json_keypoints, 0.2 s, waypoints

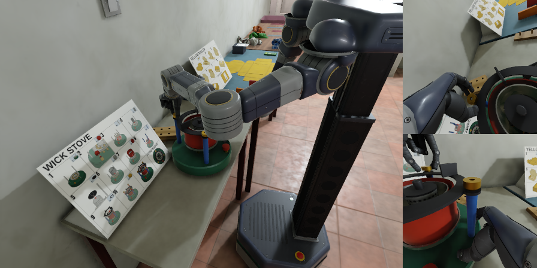R 378 -10 71, 44 41 -80, 75 -66 7, 76, tips 16 1 124, 23 92 126, 6 93 125, -10 41 66, -21 39 59. L 549 54 210, 1 1 -100, -51 86 0, 32, tips 15 -23 124, 24 -70 125, 6 -70 125, -10 -42 64, -21 -39 59. Base. Camera 265 828 700, 18 -78 -59, -98 -20 -4
{"right": {"points": [324.8, -59.5, 166.5, 341.8, 22.0, 67.6, 413.4, -41.8, 74.0], "thumb": [16.1, 1.3, 123.9], "index": [23.4, 92.1, 125.6], "middle": [6.4, 92.8, 125.3], "ring": [-9.8, 40.5, 65.8], "little": [-20.9, 38.8, 59.3]}, "left": {"points": [548.3, 53.0, 329.6, 535.7, 76.0, 209.6, 562.2, 31.3, 209.5], "thumb": [15.2, -23.0, 124.3], "index": [23.9, -69.7, 125.2], "middle": [6.3, -70.0, 124.9], "ring": [-9.7, -41.5, 63.7], "little": [-21.0, -38.7, 58.6]}, "base": [0.0, 0.0, 0.000]}

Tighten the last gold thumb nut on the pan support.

{"right": {"points": [325.0, -58.2, 159.0, 342.4, 20.8, 58.6, 412.9, -41.7, 66.0], "thumb": [5.1, 2.3, 123.9], "index": [23.4, 92.2, 125.6], "middle": [5.0, 92.1, 125.7], "ring": [-9.9, 40.6, 65.1], "little": [-21.0, 38.8, 58.9]}, "left": {"points": [549.4, 53.3, 329.9, 529.7, 70.7, 210.0, 568.4, 36.0, 209.9], "thumb": [15.4, -22.6, 124.8], "index": [23.8, -69.8, 125.2], "middle": [6.3, -70.1, 124.9], "ring": [-9.7, -41.1, 64.8], "little": [-20.7, -38.8, 58.9]}}
